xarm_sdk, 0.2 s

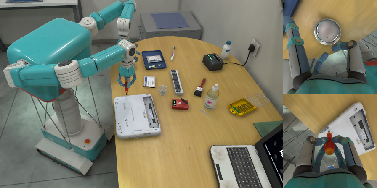R 481 18 879, 0 -2 -100, 67 -75 1, 17, tips 0 -16 121, 14 0 122, 0 14 122, -16 0 122. L 313 288 837, 0 0 -100, 58 -82 0, 17, tips 0 15 111, 93 0 111, 0 -15 112, -96 0 108. Base. Camera 921 -764 1674, -30 65 -69, 90 44 3
right.set_servo_cartesian([480.7, 17.6, 879.4, 179.3, 0.6, 41.7])
right.set_gripper_position(112)
right.move_thumb(0.0, -15.5, 121.5)
right.move_index(13.9, 0.0, 122.0)
right.move_middle(0.0, 14.5, 122.0)
right.move_ring(-16.2, 0.0, 122.0)
left.set_servo_cartesian([312.6, 288.3, 837.3, -179.9, 0.1, 35.1])
left.set_gripper_position(113)
left.move_thumb(0.0, 15.0, 111.3)
left.move_index(93.3, 0.0, 111.2)
left.move_middle(0.0, -15.2, 111.6)
left.move_ring(-96.4, 0.0, 108.3)
base.move(0.0, 0.0, 0.0)

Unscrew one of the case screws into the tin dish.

right.set_servo_cartesian([480.1, 17.0, 878.0, 179.3, 0.5, 16.7])
right.set_gripper_position(13)
right.move_thumb(0.0, 14.3, 98.5)
right.move_index(-25.0, 7.0, 86.6)
right.move_middle(4.0, -25.6, 84.5)
right.move_ring(22.7, 8.0, 88.1)
left.set_servo_cartesian([312.6, 288.3, 837.4, -179.9, 0.1, 35.1])
left.set_gripper_position(111)
left.move_index(96.5, 0.0, 108.1)
left.move_middle(0.0, -15.3, 111.3)
left.move_ring(-96.5, 0.0, 108.1)
